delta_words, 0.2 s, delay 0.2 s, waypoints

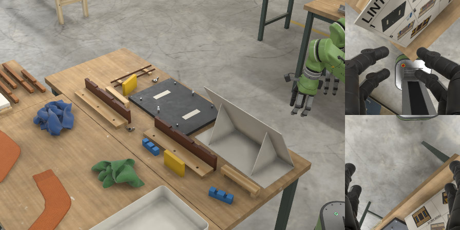R 684 1011 1591, 0 100 0, -14 0 -99, 126, tips 18 -74 147, 18 74 147, -18 74 147, -18 -74 147. L 478 949 1312, -14 99 3, 14 -1 99, 38, tips 18 27 147, 18 -27 147, -18 -27 147, -18 27 147. Base. Camera 1273, 0 60 80, 100 -1 0

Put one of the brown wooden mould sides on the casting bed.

R near 1 tipaway 0 L down 1 near 1 tipaway 0 close 1t500500500i500500501m500500501r500500501 B499437542
